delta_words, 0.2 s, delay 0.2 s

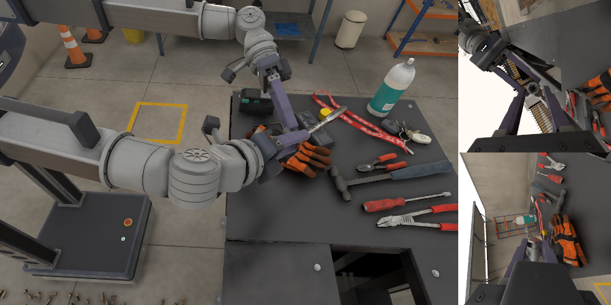R 137 367 299, 72 38 57, -42 90 -8, 30. L 130 362 335, 32 36 -87, 17 89 43, 38. Camera 571, 2 80 59, 100 -3 0

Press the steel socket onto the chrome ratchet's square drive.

R left 2 down 1 away 3 tipaway 1 cw 1 close 10 L left 8 away 9 cw 1 tipleft 1
